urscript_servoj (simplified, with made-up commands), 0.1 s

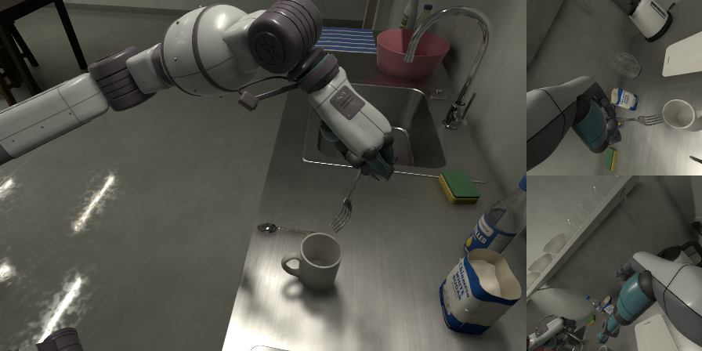R joints 30 63 77 141 -110 91 -73, 449 -518 368, 88 40 -24, 42 -91 3, 119, tips 21 -14 152, 30 130 154, 6 130 155. L joints 136 2 -69 72 83 -67 -22, 807 -303 259, 44 -4 -90, -6 100 -8, 0, tips 24 -44 133, 27 -68 136, 8 -54 88. Torso joints 286. Camera 427 -552 637, 41 60 -68, 82 -57 0
right: servoj([0.5190, 1.0996, 1.3399, 2.4574, -1.9265, 1.5840, -1.2659])
right: rq_move(0)
right: set_thumb([0.021, -0.014, 0.152])
right: set_index([0.030, 0.130, 0.154])
right: set_middle([0.006, 0.130, 0.155])
left: servoj([2.3739, 0.0419, -1.1965, 1.2617, 1.4416, -1.1713, -0.3872])
left: rq_move(255)
left: set_thumb([0.024, -0.044, 0.133])
left: set_index([0.027, -0.068, 0.136])
left: set_middle([0.008, -0.054, 0.088])
set_torso([0.286])

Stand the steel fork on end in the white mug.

right: servoj([0.5187, 1.1007, 1.3392, 2.4564, -1.9275, 1.5836, -1.2655])
left: servoj([2.3550, 0.0552, -1.1787, 1.3399, 1.4715, -1.1490, -0.5032])
left: rq_move(254)
left: set_thumb([0.024, -0.046, 0.133])
left: set_index([0.027, -0.066, 0.135])
